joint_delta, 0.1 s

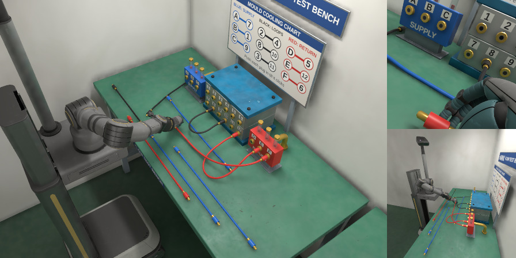R joints 85 70 59 130 21 -14 -73, 446 -24 28, 11 39 -91, 99 -1 12, 11, tips 14 27 104, 20 52 105, 5 50 104. Torso joints 595. Base. Camera -99 -1032 1190, 38 58 -72, 84 -55 0

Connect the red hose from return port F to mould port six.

R515426548527590473532489t500511496i499493498m500496499
